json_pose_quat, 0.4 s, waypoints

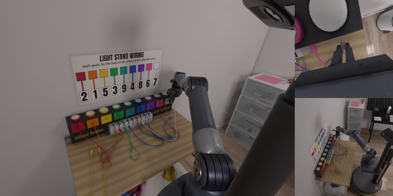R 663 -341 123, 19 1 -98, 0 -100 -1, 11. Base. Camera -84 386 712, 73 -49 -49, -53 -85 5
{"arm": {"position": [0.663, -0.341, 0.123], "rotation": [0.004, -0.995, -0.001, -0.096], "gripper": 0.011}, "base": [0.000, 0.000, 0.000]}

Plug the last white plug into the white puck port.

{"arm": {"position": [0.667, -0.341, 0.122], "gripper": 0.000}}
